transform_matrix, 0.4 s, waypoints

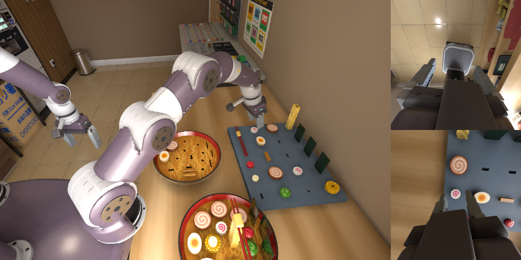R 512 -588 81, 15 -29 -95, -89 -46 1, 46. L 342 77 78, 0 0 -100, 0 -100 0, 94. Base. Camera -128 -409 594, 74 9 -67, 9 -100 -3
right matrix: 0.437 -0.887 0.146 0.512 -0.838 -0.461 -0.292 -0.588 0.326 0.006 -0.945 0.081; gripper: 0.046
left matrix: 1.000 -0.001 0.000 0.342 -0.001 -1.000 0.000 0.077 0.000 0.000 -1.000 0.078; gripper: 0.094
base: 0.000 0.000 0.000

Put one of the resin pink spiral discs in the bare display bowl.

right matrix: 0.413 -0.898 0.154 0.517 -0.844 -0.441 -0.307 -0.594 0.344 -0.003 -0.939 0.058
left matrix: 1.000 0.000 0.000 0.342 0.000 -1.000 -0.001 0.077 0.000 0.001 -1.000 0.078
